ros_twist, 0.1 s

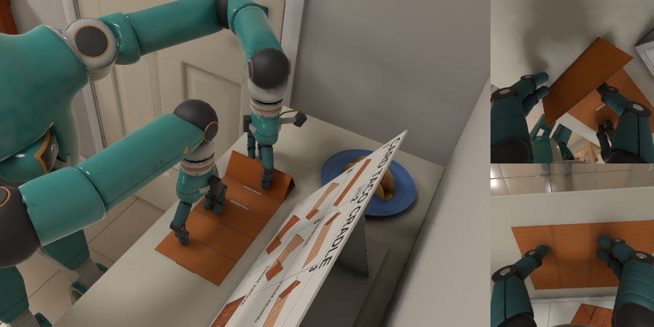R 421 157 17, 0 1 -100, -9 100 1, 75, tips 0 -47 145, 12 45 146, -12 46 146. L 435 341 30, 2 -1 -100, 72 -70 2, 72, tips 0 45 145, 12 -44 146, -12 -44 146. Base. Camera 797 -266 686, -41 61 -68, 81 59 5

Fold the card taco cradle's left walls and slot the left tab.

right_twist: {linear: {x: 0.000, y: -0.001, z: 0.005}, angular: {x: 0.00, y: 0.00, z: 0.00}}
right_gripper: {position: 0.078}
right_thumb: {thumb_x: 0.000, thumb_y: 0.000, thumb_z: 0.000}
right_index: {index_x: 0.000, index_y: 0.000, index_z: 0.000}
right_middle: {middle_x: 0.000, middle_y: 0.000, middle_z: 0.000}
left_twist: {linear: {x: 0.004, y: -0.026, z: 0.003}, angular: {x: 0.00, y: 0.00, z: 0.00}}
left_gripper: {position: 0.054}
left_thumb: {thumb_x: 0.000, thumb_y: 0.000, thumb_z: 0.000}
left_index: {index_x: 0.000, index_y: 0.000, index_z: 0.000}
left_middle: {middle_x: 0.000, middle_y: 0.000, middle_z: 0.000}
cmd_vel: {linear: {x: 0.000, y: 0.000}, angular: {z: 0.00}}
